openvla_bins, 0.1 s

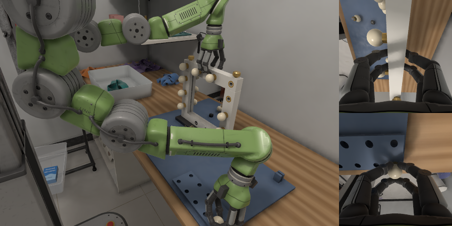R 138 305 593, -26 90 34, 52 43 -74, 7, tips 20 -11 145, 18 12 146, -18 4 142, -18 -6 143. L 173 -180 896, 0 86 51, 83 -29 48, 26, tips 18 23 144, 18 -20 144, -18 -20 144, -18 23 145. Base. Camera 1391, 2 -87 -50

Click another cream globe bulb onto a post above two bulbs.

128 119 123 128 128 128 0 128 128 128 128 128 128 128 128 128 128 128 128 128 128 128 128 128 128 24 128 128 128 128 128 128 128 128 128 128 128 128 128 128 128
